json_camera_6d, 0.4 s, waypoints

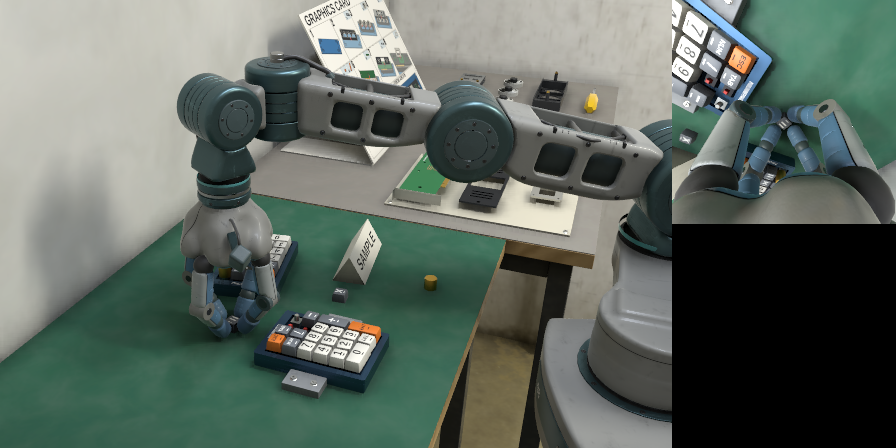R -127 112 895, -1 89 46, -88 -23 43, 19, tips 0 -18 157, 20 0 157, 0 20 157, -19 0 157. Base. Camera 530, 1 -89 -46
{"arm": {"position": [-0.127, 0.112, 0.895], "rotation": [-0.484, 0.396, -0.781, -0.875, -0.231, 0.425], "gripper": 0.019, "thumb": [0.000, -0.018, 0.157], "index": [0.020, 0.000, 0.157], "middle": [0.000, 0.020, 0.157], "ring": [-0.019, 0.000, 0.157]}, "base": [0.000, 0.000, 0.000]}

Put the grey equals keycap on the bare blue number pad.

{"arm": {"position": [-0.127, 0.112, 0.895], "rotation": [-0.484, 0.396, -0.780, -0.875, -0.231, 0.426], "gripper": 0.000, "thumb": [0.000, -0.011, 0.154], "index": [0.009, 0.000, 0.153], "middle": [0.000, 0.010, 0.153], "ring": [-0.008, 0.000, 0.153]}, "base": [0.000, 0.000, 0.000]}
